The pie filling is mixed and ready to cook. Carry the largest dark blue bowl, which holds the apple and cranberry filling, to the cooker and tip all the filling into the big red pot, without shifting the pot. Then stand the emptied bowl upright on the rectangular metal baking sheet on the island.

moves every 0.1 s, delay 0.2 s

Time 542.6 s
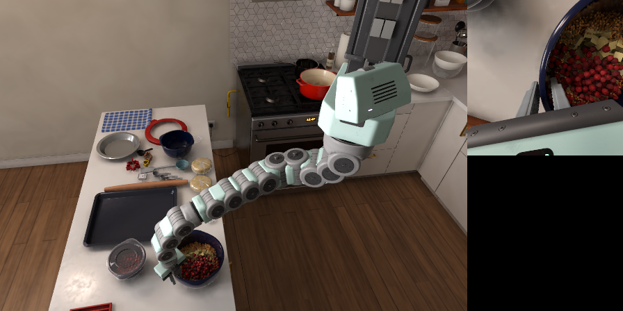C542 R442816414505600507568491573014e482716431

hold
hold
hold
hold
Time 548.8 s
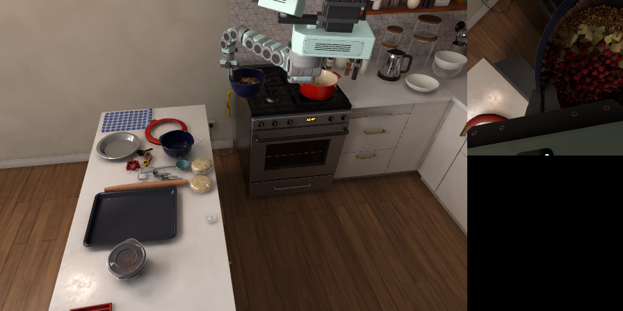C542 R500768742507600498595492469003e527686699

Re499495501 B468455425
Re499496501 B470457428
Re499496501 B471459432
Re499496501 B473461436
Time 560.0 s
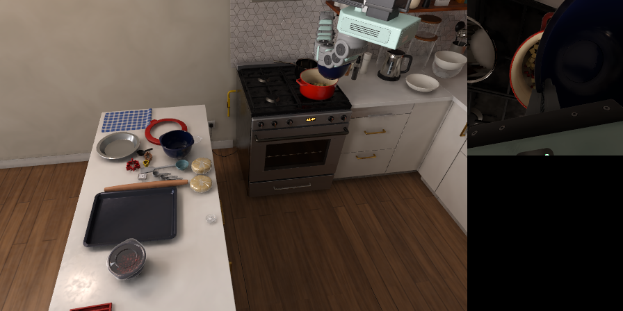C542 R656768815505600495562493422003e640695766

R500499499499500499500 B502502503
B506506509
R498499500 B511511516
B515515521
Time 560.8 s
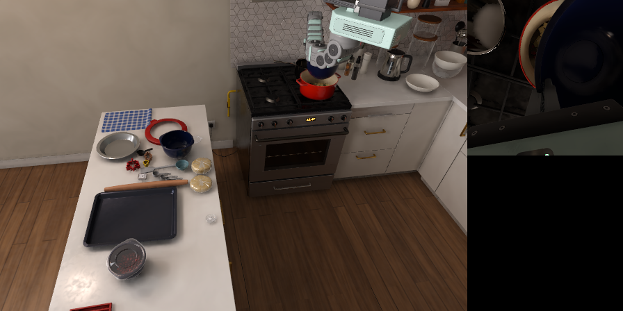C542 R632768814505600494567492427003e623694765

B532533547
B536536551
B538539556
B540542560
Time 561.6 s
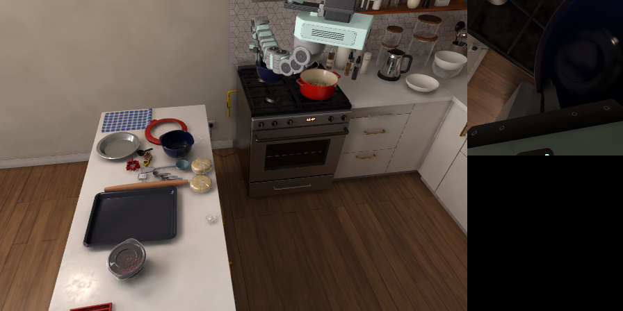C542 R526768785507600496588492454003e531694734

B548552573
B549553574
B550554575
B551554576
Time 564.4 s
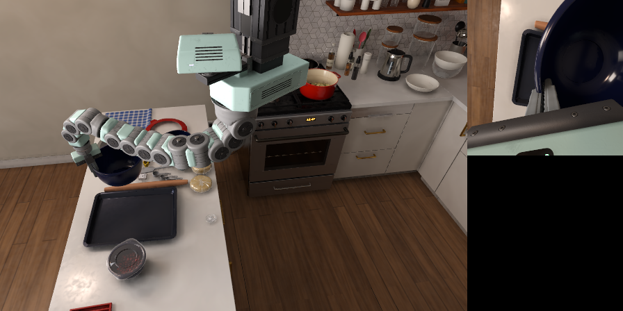C542 R343768515507600504583492556003e390694496

R499506495e498497495
R498515489501499499500e499494488
R499524480501498499500e498501483
R502530474e499512480
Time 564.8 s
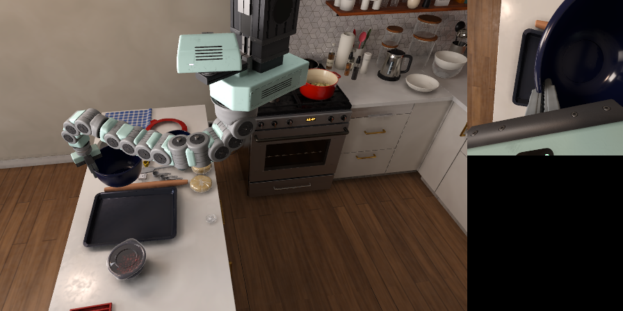C542 R342770514506600504583493556003e390694496

R503532473e504517481
R510536473e505520478
R513535477502501498500
R516536478
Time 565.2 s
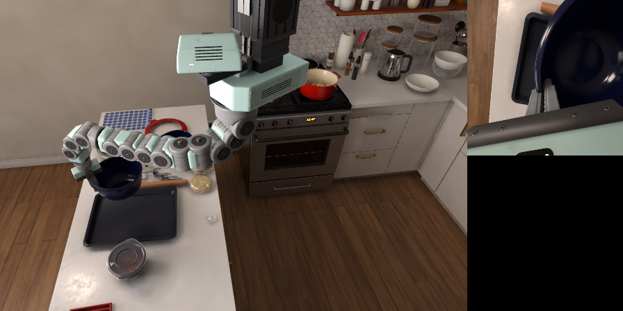C542 R343783504506600504582493557003e390697488

R519538486501501498500
R517537492501501499500
R512534497
R506529498
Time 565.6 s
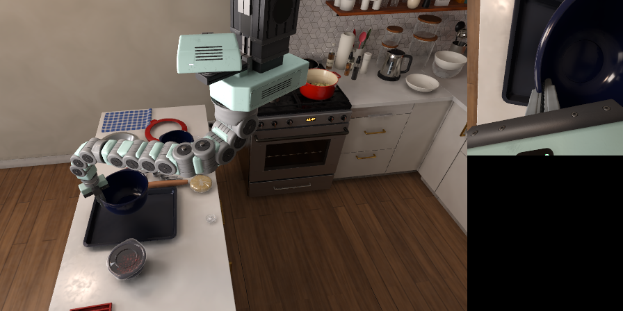C542 R350802496506600504583492556003e395706480

R501521500
R501516501
R501511501
R501507500
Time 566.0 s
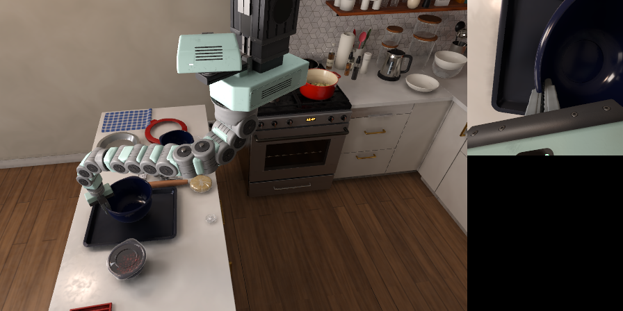C542 R352812495507600505583492556003e394713481

R501504500
R500502501
hold
hold
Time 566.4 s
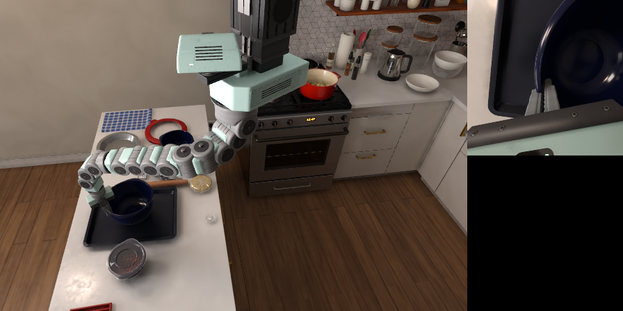C542 R352815495507600505583491556003e394715481

hold
R500501499499500501527
hold
hold
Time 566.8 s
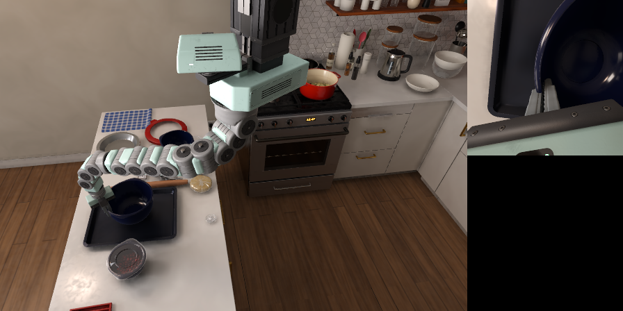C542 R352815496507600505583491555003e394715481

hold
hold
hold
hold
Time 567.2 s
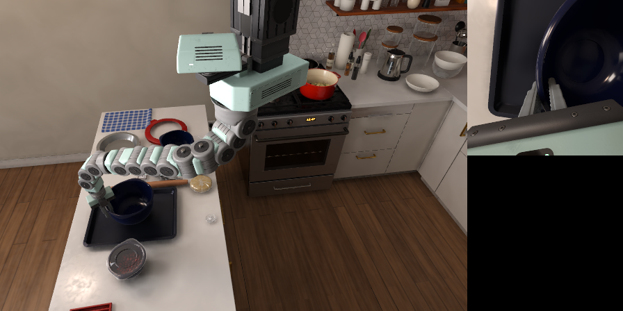C542 R352815495507600505583492555021e394715481

hold
R500498501500500500506
R500491500
R499481499500500500509
R498469498
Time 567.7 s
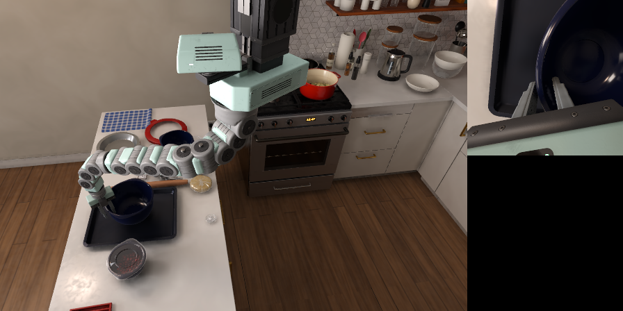C542 R352814496507600505583492555030e394714481

R497460497500500499535
R493456497
R487456497500500499540
R483457499501500499540
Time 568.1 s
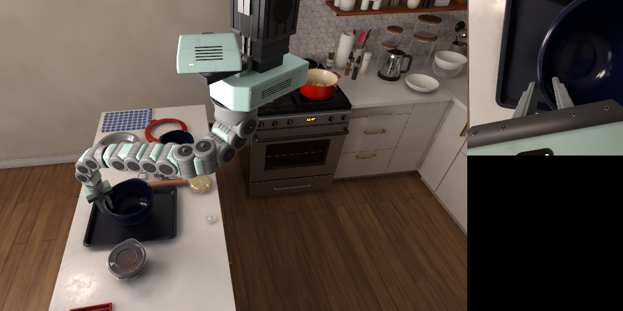C542 R351801495506600504583492556030e395704479

R482460499501500499539
R485466499e486476502
R491473499
R496483499
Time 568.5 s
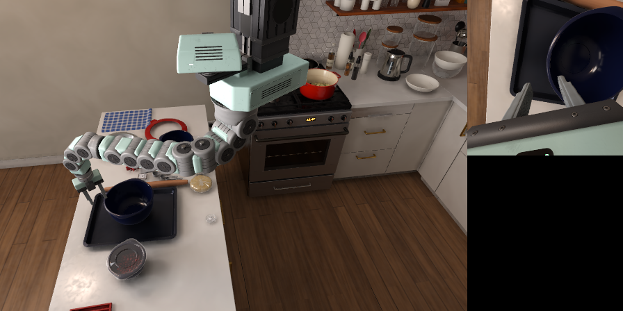C542 R345785494506600505583492556055e392698479

Re497489501
hold
hold
hold
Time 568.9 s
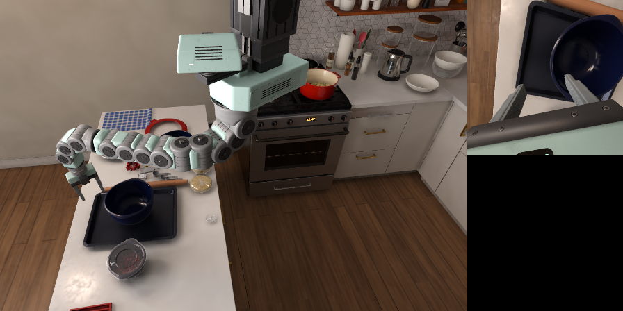C542 R342778494507600505583491555076e390691480

hold
hold
hold
hold
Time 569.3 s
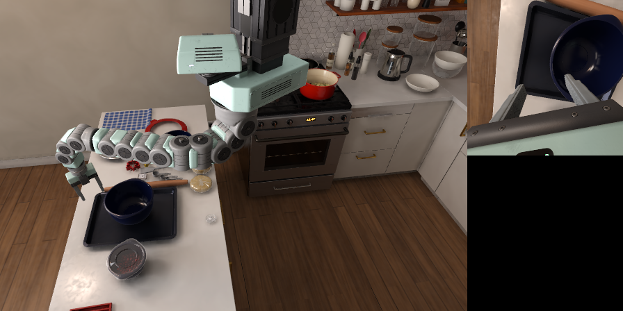C542 R342778494507600505583491555076e389691480

hold
hold
hold
hold
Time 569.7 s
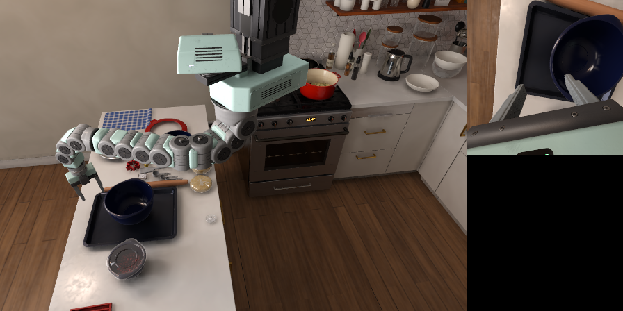C542 R342777494507600505583491555076e389691480

done
